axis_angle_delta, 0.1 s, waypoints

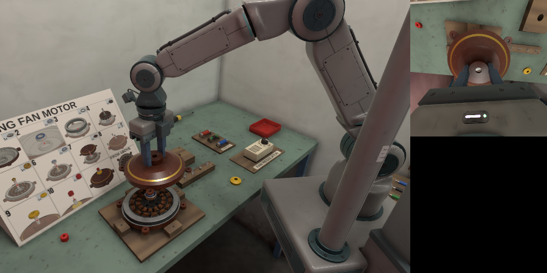R 166 538 186, -1 -1 -100, 74 -68 0, 43. Camera -415 515 590, 85 -16 -51, -16 -99 5

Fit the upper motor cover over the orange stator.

position: -2.7 1.5 -3.8; rotation: 0.48 -0.11 -0.87 0.5; gripper: 3.3
